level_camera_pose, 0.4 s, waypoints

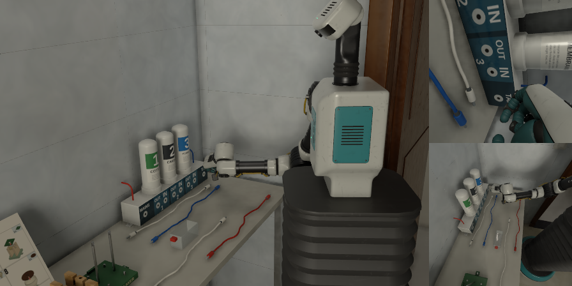R -13 744 1754, 34 72 61, -88 1 48, 8, tips 17 30 106, 18 63 107, 6 43 74, -10 40 66, -21 39 60. Base. Camera 1646, -1 33 95, 100 4 0
R497686689534572561412501548008t500500500i500500500m500500500r500500500l500500500 B500500500

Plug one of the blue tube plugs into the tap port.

R496706690533572561412500547008r500500499
